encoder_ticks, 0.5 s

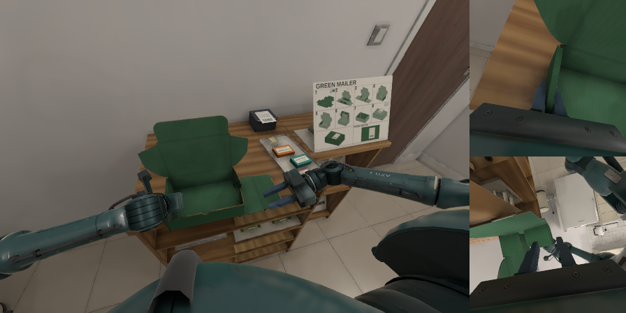R joints 35 73 -65 102 -30 54 -105, 364 -202 53, 1 94 -34, -100 1 1, 34. L joints 59 38 -87 121 22 -83 85, 456 105 30, 63 -2 -77, -1 -100 2, 10. Torso joints 364. Base. Head -15 42. Camera 110 -22 499, 72 -19 -67, -26 -97 0
2443,2875,1308,3210,1708,2664,848,34,2715,2481,1060,3428,2293,1099,3019,10,364,0,0,2048,1878,2526

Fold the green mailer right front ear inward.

2230,2943,1322,3203,1962,2679,526,81,2712,2480,1057,3426,2288,1100,3022,8,364,0,0,2048,1878,2526
